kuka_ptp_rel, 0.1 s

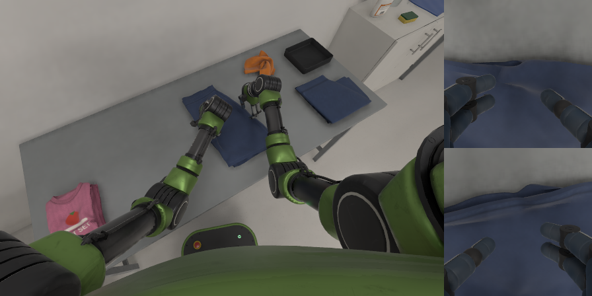R joints 5 19 80 22 -65 145, 648 -237 91, 0 0 -100, -89 -45 0, 47, tips 0 -33 146, 12 31 147, -12 31 147. L joints -34 23 75 -34 -76 -121, 579 -49 91, -1 0 -100, 93 38 0, 46, tips 0 32 146, 12 -31 147, -12 -31 147. Torso joints 698. Base. Camera 96 -13 883, 43 -8 -90, -18 -98 0

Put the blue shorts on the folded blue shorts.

R: PTP_REL {A1 -0.07, A2 0.48, A3 -2.21, A4 0.32, A5 1.51, A6 -0.63}
R: GRIP(46.9)
L: PTP_REL {A1 0.00, A2 0.47, A3 -2.23, A4 -0.37, A5 1.69, A6 0.90}
L: GRIP(46.5)
